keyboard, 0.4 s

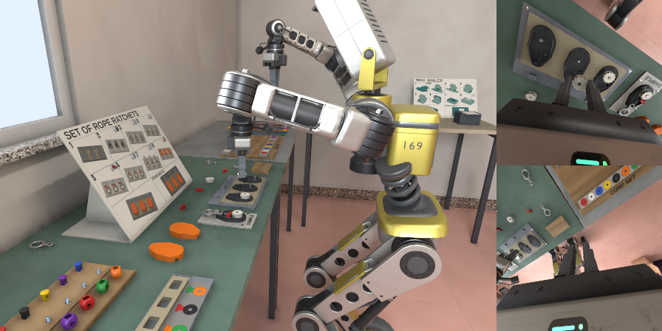R 104 111 1360, 0 100 0, 54 0 84, 15. L -20 350 1006, 0 100 0, 6 0 -100, 27. Base. Camera 425, 0 31 95, 100 0 0

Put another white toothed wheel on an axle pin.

L> d21 f22 w7 e1 x27
